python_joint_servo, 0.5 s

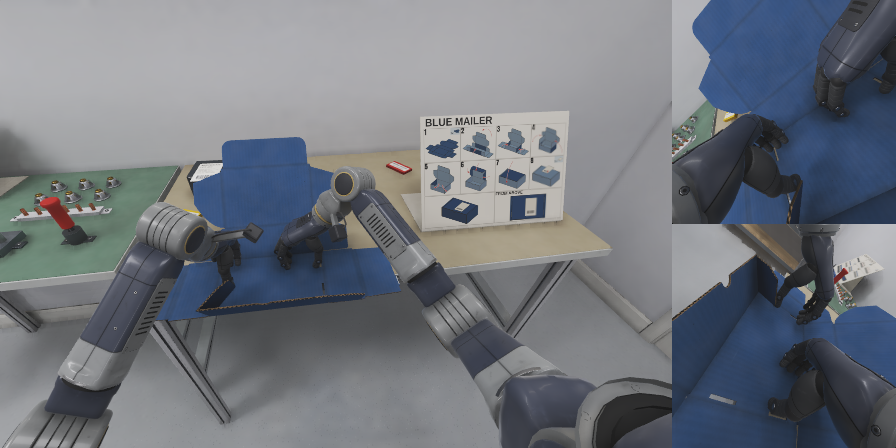R joints 15 60 -38 67 63 -90 -45, 578 -62 877, 1 0 -100, 28 96 0, 50, tips 15 15 125, 21 80 125, 4 80 125, -13 80 121, -27 82 109. L joints 17 55 -45 90 25 -94 29, 575 91 895, -2 -1 -100, -99 13 2, 50, tips 16 -14 125, 21 -79 126, 4 -79 125, -13 -80 122, -27 -82 109. Torso joints 487. Base. Camera 115 -22 1360, 76 -20 -62, -26 -97 0
right.servo_j([0.268, 1.043, -0.658, 1.165, 1.102, -1.564, -0.781])
right.gripper.move(0.050)
right.move_thumb(0.015, 0.015, 0.125)
right.move_index(0.021, 0.080, 0.125)
right.move_middle(0.004, 0.080, 0.125)
right.move_ring(-0.013, 0.080, 0.121)
right.move_little(-0.027, 0.082, 0.109)
left.servo_j([0.300, 0.952, -0.786, 1.567, 0.444, -1.639, 0.502])
left.gripper.move(0.050)
left.move_thumb(0.016, -0.014, 0.125)
left.move_index(0.021, -0.079, 0.126)
left.move_middle(0.004, -0.079, 0.125)
left.move_ring(-0.013, -0.080, 0.122)
left.move_little(-0.027, -0.082, 0.109)
torso.move(0.487)
base.move(0.000, 0.000, 0.000)

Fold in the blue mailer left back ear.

right.servo_j([0.267, 1.033, -0.665, 1.155, 1.098, -1.563, -0.790])
right.gripper.move(0.052)
right.move_thumb(0.015, 0.013, 0.124)
right.move_index(0.021, 0.080, 0.126)
left.servo_j([0.530, 0.931, -0.549, 1.324, 0.811, -1.367, 0.136])
left.gripper.move(0.051)
left.move_thumb(0.015, -0.014, 0.125)
left.move_index(0.021, -0.080, 0.126)
